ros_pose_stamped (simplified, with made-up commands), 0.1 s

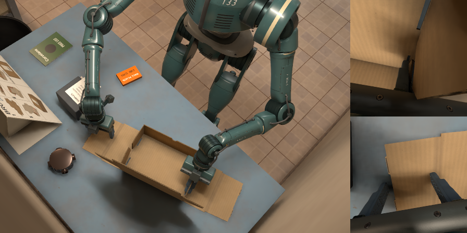R 561 -142 15, -2 5 -100, -26 96 5, 80. L 556 256 23, 53 6 -85, -13 99 -1, 3. Base. Camera 965 318 1359, -42 -18 -89, -55 83 9
right_pose: {position: {x: 0.5609, y: -0.1417, z: 0.0146}, orientation: {x: 0.134, y: -0.991, z: -0.026, w: 0.007}}
right_gripper: {position: 0.0798}
left_pose: {position: {x: 0.5564, y: 0.2561, z: 0.0226}, orientation: {x: -0.063, y: 0.959, z: 0.011, w: 0.275}}
left_gripper: {position: 0.0030}
base: {forward: 0.0000, left: 0.0000, turn_left: 0.000}

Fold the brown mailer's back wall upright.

right_pose: {position: {x: 0.5624, y: -0.1352, z: 0.0436}, orientation: {x: 0.131, y: -0.991, z: -0.025, w: 0.003}}
right_gripper: {position: 0.0398}
left_pose: {position: {x: 0.5553, y: 0.2571, z: 0.0096}, orientation: {x: -0.066, y: 0.958, z: 0.012, w: 0.279}}
left_gripper: {position: 0.0000}
base: {forward: 0.0000, left: 0.0000, turn_left: 0.001}
